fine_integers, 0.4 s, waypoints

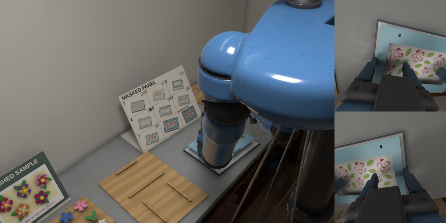R 379 -379 49, 15 8 -98, -12 -99 -10, 73. L 404 -182 47, 12 -11 -99, -12 -99 10, 73. Base. Camera -245 773 1107, 55 -59 -59, -75 -66 -4
37855,-37886,4877,-30347,2008,-2246,7255,40400,-18156,4721,30239,-1795,1984,7252,0,0,0

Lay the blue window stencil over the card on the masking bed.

37903,-37773,4594,-30290,2016,-2153,7181,40466,-18388,4587,30181,-1793,1931,7178,-1,-2,2
